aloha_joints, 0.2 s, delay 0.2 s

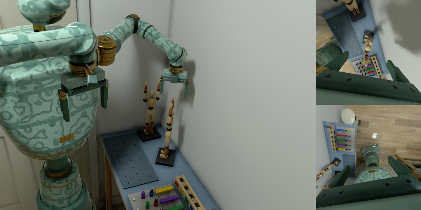R joints 123 17 -93 101 -94 109 -132, 348 -18 645, 0 1 -100, 0 -100 -1, 110. L joints 77 126 -91 121 116 -88 -32, 152 564 431, 1 0 -100, 79 61 1, 110. Torso joints 515. Base. Camera 965 -336 1080, -61 60 -51, 67 74 7
[1.341, 2.198, -1.591, 2.115, 2.032, -1.530, -0.553, 1.00, 2.152, 0.290, -1.627, 1.763, -1.642, 1.909, -2.297, 1.00, 0.515, 0.000, 0.000, 0.000]

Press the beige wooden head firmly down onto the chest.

done
